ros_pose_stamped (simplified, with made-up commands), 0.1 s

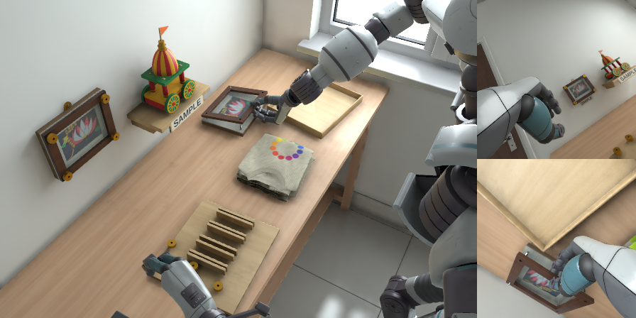R 775 -334 57, 97 8 -21, -21 0 -98, 3, tips 24 45 154, 34 69 154, 13 68 154. L 534 472 247, 75 -15 -64, -63 13 -77, 24, tips 21 -35 153, 30 -80 155, 6 -80 155. Base. Camera 115 820 1112, 38 -60 -71, -85 -53 -1
right_pose: {position: {x: 0.7750, y: -0.3338, z: 0.0568}, orientation: {x: -0.568, y: 0.531, z: -0.422, w: 0.466}}
right_gripper: {position: 0.0034}
right_thumb: {thumb_x: 0.0236, thumb_y: 0.0447, thumb_z: 0.1537}
right_index: {index_x: 0.0337, index_y: 0.0690, index_z: 0.1539}
right_middle: {middle_x: 0.0125, middle_y: 0.0681, middle_z: 0.1539}
left_pose: {position: {x: 0.5337, y: 0.4718, z: 0.2471}, orientation: {x: -0.572, y: 0.702, z: -0.328, w: 0.268}}
left_gripper: {position: 0.0245}
left_thumb: {thumb_x: 0.0214, thumb_y: -0.0353, thumb_z: 0.1533}
left_index: {index_x: 0.0302, index_y: -0.0799, index_z: 0.1545}
left_middle: {middle_x: 0.0062, middle_y: -0.0804, middle_z: 0.1547}
base: {forward: 0.0000, left: 0.0000, turn_left: 0.000}

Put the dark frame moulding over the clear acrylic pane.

right_pose: {position: {x: 0.7748, y: -0.3339, z: 0.0561}, orientation: {x: -0.577, y: 0.539, z: -0.412, w: 0.455}}
right_gripper: {position: 0.0000}
right_thumb: {thumb_x: 0.0259, thumb_y: 0.0806, thumb_z: 0.1377}
right_index: {index_x: 0.0305, index_y: 0.0532, index_z: 0.1473}
right_middle: {middle_x: 0.0066, middle_y: 0.0490, middle_z: 0.1427}
left_pose: {position: {x: 0.5336, y: 0.4718, z: 0.2473}, orientation: {x: -0.572, y: 0.702, z: -0.328, w: 0.268}}
left_gripper: {position: 0.0243}
left_thumb: {thumb_x: 0.0213, thumb_y: -0.0349, thumb_z: 0.1533}
left_middle: {middle_x: 0.0062, middle_y: -0.0805, middle_z: 0.1548}
base: {forward: -0.0001, left: 0.0000, turn_left: 0.000}
